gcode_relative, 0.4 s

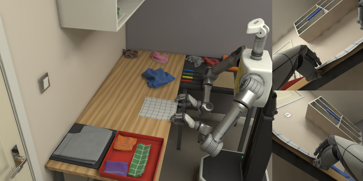R 509 -108 2, 93 0 -37, 37 0 93, 11, tips 16 35 134, 25 65 135, 6 61 135, -11 65 131. L 509 118 1, 93 0 -38, -38 0 -93, 18, tips 15 -31 134, 25 -64 136, 6 -67 135, -11 -62 132. Base. Camera 386 1668 1195, 21 -82 -53, -97 -25 0

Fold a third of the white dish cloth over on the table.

T1 G91 G1 X0.0 Y0.0 Z0.0 A0.0 B0.0 C0.0 S0.0
T1 M100 (thumb) 0.8 4.9 0.0
T1 M100 (index) 0.1 -6.7 0.2
T1 M100 (middle) 0.0 -5.5 0.1
T1 M100 (ring) 0.0 -6.3 0.1
T2 G91 G1 X-0.3 Y-0.1 Z0.3 A0.0 B0.0 C0.0 S3.9
T2 M100 (thumb) 0.8 -5.0 0.0
T2 M100 (index) 0.2 7.2 -0.2
T2 M100 (middle) 0.0 6.1 0.1
T2 M100 (ring) 0.0 7.1 0.1
